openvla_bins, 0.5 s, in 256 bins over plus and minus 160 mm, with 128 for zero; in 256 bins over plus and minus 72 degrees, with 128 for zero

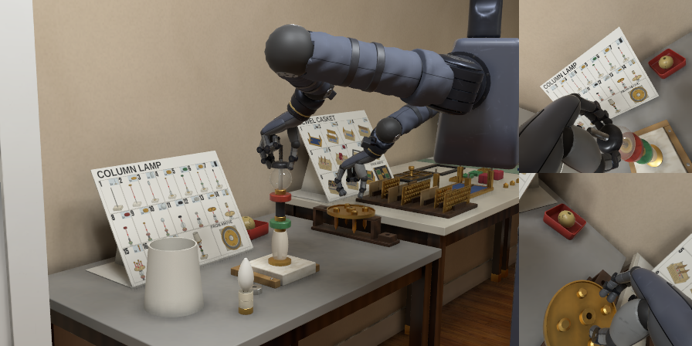R 275 59 1997, -1 98 19, -81 -12 58, 43, tips 15 18 125, 24 76 125, 6 76 125, -10 40 66, -21 39 60. L 51 -23 1622, 0 98 19, 85 10 -52, 37, tips 15 -21 124, 24 -72 126, 6 -73 125, -10 -43 56, -22 -42 51. Base. Camera 560, 0 -98 -19

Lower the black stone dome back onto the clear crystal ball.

128 128 128 128 128 128 116 128 128 128 128 128 128 128 128 128 128 128 128 128 128 128 128 129 128 128 128 128 126 127 145 131 129 117 130 127 117 130 128 128 128 128 128 128 128 128 128
